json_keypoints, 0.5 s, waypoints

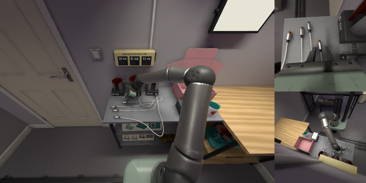R 536 231 903, -3 51 -86, 100 6 0, 30. Base. Head -1 43. Camera 15 149 1471, 73 -1 -68, -1 -100 0
{"arm": {"points": [539.4, 169.7, 1005.6, 511.2, 229.9, 902.7, 560.8, 232.6, 902.7]}, "base": [0.0, 0.0, 0.000], "head": [-0.015, 0.750]}

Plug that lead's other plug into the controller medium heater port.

{"arm": {"points": [540.3, 181.0, 971.2, 509.5, 239.0, 867.7, 558.9, 243.9, 867.7]}, "base": [0.0, 0.6, 0.000], "head": [-0.017, 0.751]}
